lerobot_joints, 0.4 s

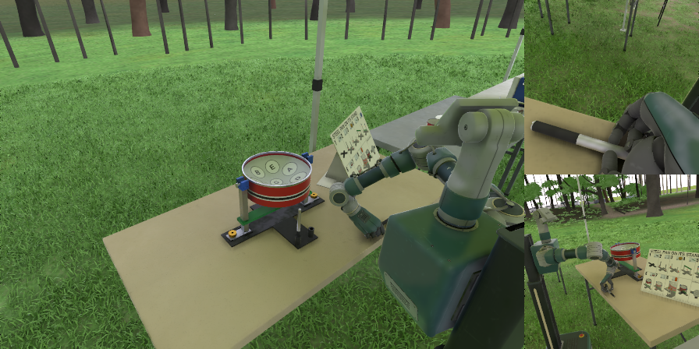R joints 95 20 -128 91 108 -99 -122, 435 -169 0, 13 -48 -87, -96 -28 1, 1, tips 17 34 106, 19 55 108, 7 44 67, -10 42 58, -21 40 54. Torso joints 612. Base. Camera -294 533 822, 81 -28 -52, -33 -94 -1
{"j1.pos": 94.9, "j2.pos": 19.6, "j3.pos": -127.7, "j4.pos": 90.5, "j5.pos": 108.2, "j6.pos": -99.0, "j7.pos": -121.8, "grip.pos": 1, "thumb_x.pos": 17.4, "thumb_y.pos": 33.9, "thumb_z.pos": 106.4, "index_x.pos": 18.6, "index_y.pos": 55.3, "index_z.pos": 108.0, "middle_x.pos": 6.7, "middle_y.pos": 43.8, "middle_z.pos": 67.1, "ring_x.pos": -9.7, "ring_y.pos": 41.5, "ring_z.pos": 58.1, "little_x.pos": -21.1, "little_y.pos": 39.9, "little_z.pos": 53.9, "t1.pos": 612.4, "forward.pos": 0.0, "left.pos": 0.0, "turn_left.pos": 0.0}

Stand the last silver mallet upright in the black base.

{"j1.pos": 99.2, "j2.pos": 22.7, "j3.pos": -122.6, "j4.pos": 89.6, "j5.pos": 117.6, "j6.pos": -99.8, "j7.pos": -123.9, "grip.pos": 0, "thumb_x.pos": 17.4, "thumb_y.pos": 34.9, "thumb_z.pos": 105.4, "index_x.pos": 18.6, "index_y.pos": 52.3, "index_z.pos": 107.1, "middle_x.pos": 6.7, "middle_y.pos": 43.8, "middle_z.pos": 65.0, "ring_x.pos": -9.8, "ring_y.pos": 42.2, "ring_z.pos": 58.1, "little_x.pos": -21.2, "little_y.pos": 40.9, "little_z.pos": 52.6, "t1.pos": 610.5, "forward.pos": -0.2, "left.pos": 0.1, "turn_left.pos": 0.0}
